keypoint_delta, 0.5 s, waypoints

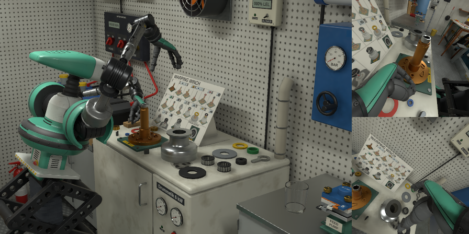R -47 386 2012, 0 100 0, 82 0 58, 96, tips 15 -12 123, 21 106 124, 4 106 125, -13 107 122, -28 104 102. L -207 701 2275, -43 69 -58, -87 -16 46, 1, tips 15 -36 124, 16 -58 125, 6 -46 63, -10 -43 55, -22 -42 50. Base. Camera 1595, 0 29 96, 100 0 0

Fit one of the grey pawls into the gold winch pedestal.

R500500500 L579512452560485451555484467t501487496i502513495m500500500r500500500l500500500 B500500500
